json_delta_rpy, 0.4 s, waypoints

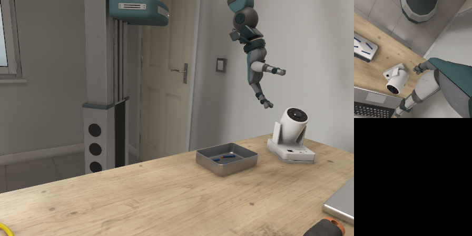R 579 -349 168, 59 -67 -45, -12 48 -87, 96, tips 15 -13 123, 21 106 124, 4 107 125. Camera 426 -1096 255, -16 95 -26, 98 18 6

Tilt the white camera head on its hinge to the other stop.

{"arm": {"position": {"x": -9.6, "y": 10.7, "z": 44.3}, "rotation": {"roll": 0.0, "pitch": 0.0, "yaw": 0.5}, "thumb": {"thumb_x": 0.1, "thumb_y": 0.1, "thumb_z": 0.1}, "index": {"index_x": -0.1, "index_y": -0.1, "index_z": 0.2}, "middle": {"middle_x": 0.0, "middle_y": -0.1, "middle_z": 0.1}}}
